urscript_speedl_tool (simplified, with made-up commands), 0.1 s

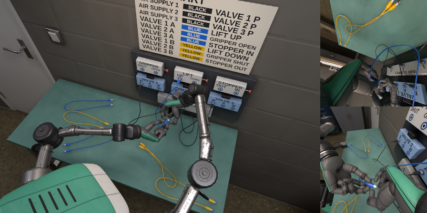R 29 877 554, -21 81 -55, -65 30 70, 13, tips 18 27 106, 17 66 108, 7 44 72, -10 40 64, -21 39 56. L 11 865 545, 74 -4 67, -42 -81 42, 5, tips 15 -38 124, 24 -57 125, 6 -58 126, -10 -43 56, -22 -42 51. Base. Camera 1104, -1 80 59, 100 1 0

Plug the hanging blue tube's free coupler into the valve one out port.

right: speedl(in_tool([-0.012, 0.003, -0.021, 0.00, 0.00, 0.00]), a=5)
right: rq_move(220)
right: set_thumb([0.000, 0.000, 0.000])
right: set_index([0.000, 0.000, 0.000])
right: set_middle([0.000, 0.000, 0.000])
right: set_ring([0.000, 0.000, 0.000])
right: set_little([0.000, 0.000, 0.000])
left: speedl(in_tool([0.012, 0.003, 0.005, 0.00, 0.00, 0.00]), a=5)
left: rq_move(255)
left: set_thumb([0.000, 0.000, 0.000])
left: set_index([0.000, 0.000, 0.000])
left: set_middle([0.000, 0.000, 0.000])
left: set_ring([0.000, 0.000, 0.000])
left: set_little([0.000, 0.000, 0.000])
set_base([0.000, 0.000, 0.00])
